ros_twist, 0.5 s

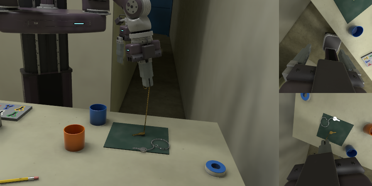R 573 134 189, 19 13 -97, -13 -98 -15, 2. L 360 206 207, 0 0 -100, 0 -100 0, 94. Camera 1150 -294 431, -77 53 -36, 55 83 7

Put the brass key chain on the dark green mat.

right_twist: {linear: {x: 0.010, y: 0.024, z: -0.186}, angular: {x: 0.09, y: -0.13, z: 0.00}}
right_gripper: {position: 0.004}
left_twist: {linear: {x: 0.000, y: 0.001, z: 0.000}, angular: {x: 0.00, y: 0.00, z: 0.00}}
left_gripper: {position: 0.094}
